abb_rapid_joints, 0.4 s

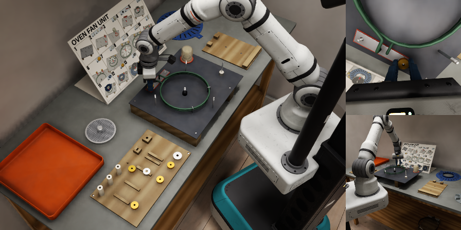R joints -41 41 94 0 46 160, 495 384 86, 0 0 -100, -88 48 0, 23. Torso joints 493. Base. Camera -401 826 1170, 52 -32 -79, -52 -85 0
MoveAbsJ [-41.4,40.8,93.6,0.0,45.7,160.0], vmax, fine, tool0;
g_MoveTo 23.2;
Set_torso [492.8];
Set_base [0.0,0.0,0.0];

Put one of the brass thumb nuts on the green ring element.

MoveAbsJ [-41.6,41.0,93.4,0.0,45.7,166.4], vmax, fine, tool0;
g_MoveTo 38.2;
Set_base [-0.1,0.0,0.0];
